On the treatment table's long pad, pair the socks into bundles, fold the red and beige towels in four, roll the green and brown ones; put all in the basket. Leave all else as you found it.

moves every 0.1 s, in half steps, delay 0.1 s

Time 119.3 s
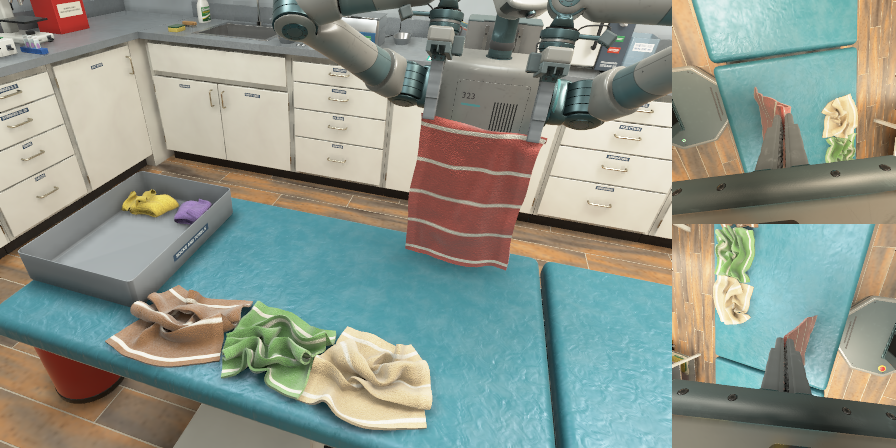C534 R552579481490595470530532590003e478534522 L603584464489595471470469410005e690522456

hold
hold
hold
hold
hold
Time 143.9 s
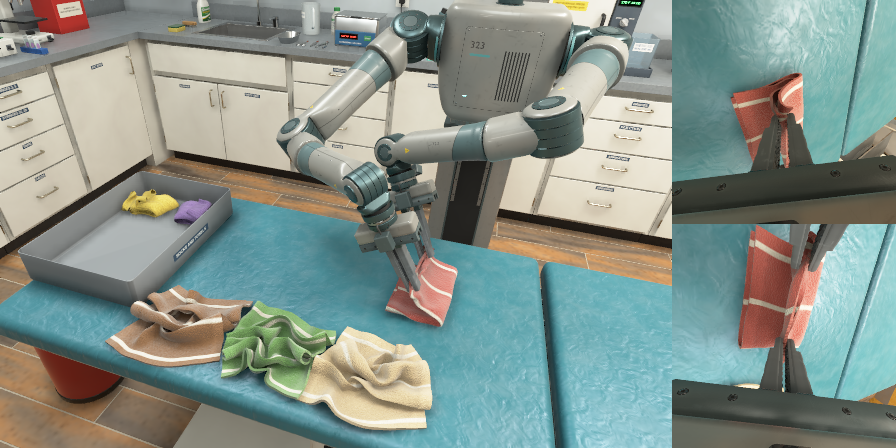C534 R545660433547587485582450472005e479611522 L557660460536582455582449473011e601573455

R474552511494500484500 L476554515495500485500e451560557
R480546509494500487500 L482548512496500488500e464556548
R490530505 L490532508497500493496
hold
R500504500
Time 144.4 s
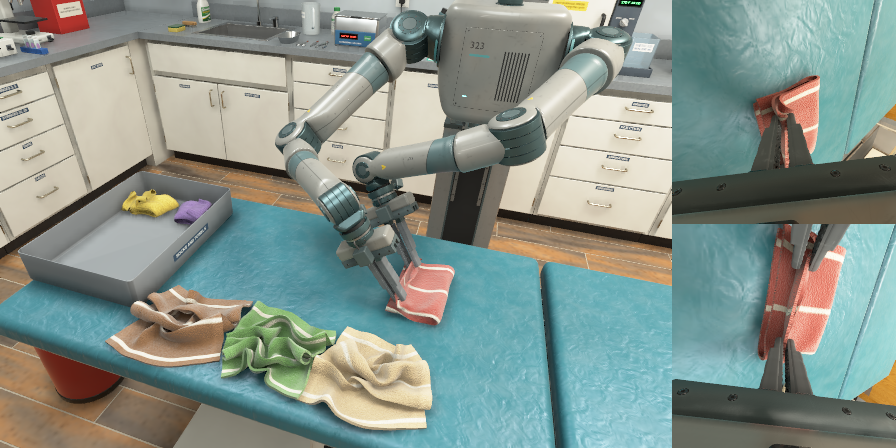C534 R541669435555581482577442474005e478615528 L552668462543577453577441475010e594581463

hold
hold
L503502502503500499500
hold
hold
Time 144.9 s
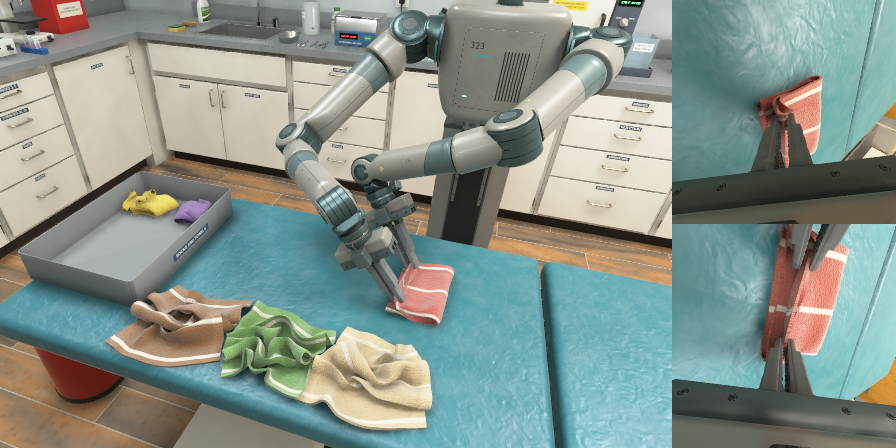C534 R540670435556581482577441475005e478616529 L552669462543577452576441475010e594581464

hold
R503496499500500500517 L505500503500500500516
R503494499
hold
L503498499
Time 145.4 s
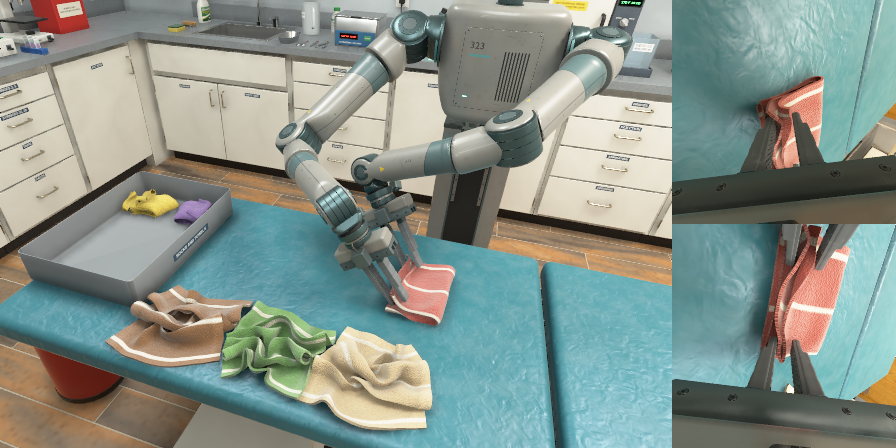C534 R540670435556581482577441474022e478615528 L552669463544576452576441474026e594582464

L503498499
hold
hold
hold
R502498501
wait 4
R504498500 L504498500
L506498499
hold
L504498500
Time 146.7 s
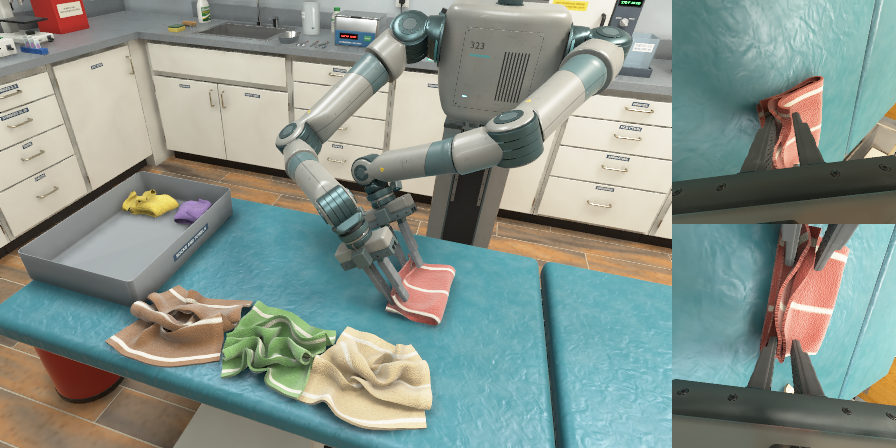C534 R541670435556581482577441475022e478615528 L552669462544577453576441474026e594582464

hold
hold
R496498502501500506500 L498500503503500509500
R491498503502500511500 L492500505505500518500
R480498509507500519500 L481502507510500528500
R471498512508500524500 L472502510512500536500
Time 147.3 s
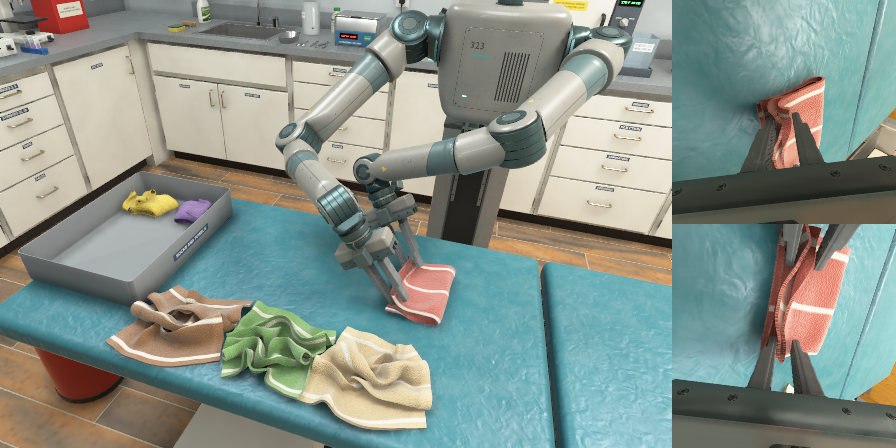C534 R540670435554582482578443474022e478615528 L552670463541579453578444474026e596581462

R460500514509500530500 L454502516513500542500
R450498518509500530500 L445500519514500545500
R448490518509500530500 L446494520516500546500
R446480520509500530500 L458482518517498544500e555494459
R449456517509500530500 L474456514518498542500e569482449
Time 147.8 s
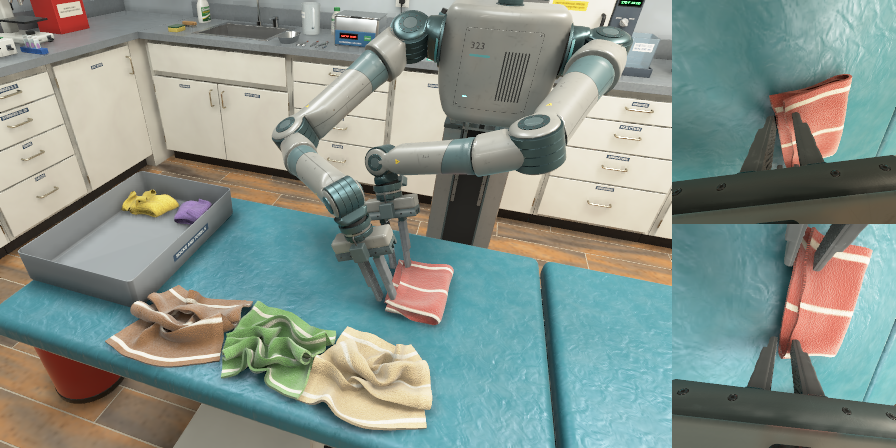C534 R531669438537592488588461471022e475609525 L543670466515591462591472469026e605581454

R454434516508498529500 L490432512518498538500e574468445
R462430514504492524500 L507424512518500528500
R469438515500484519500 L523430508514500516500
R474450519497476515500 L542440501510500507500
R475456520496472514500 L563448495509500501500
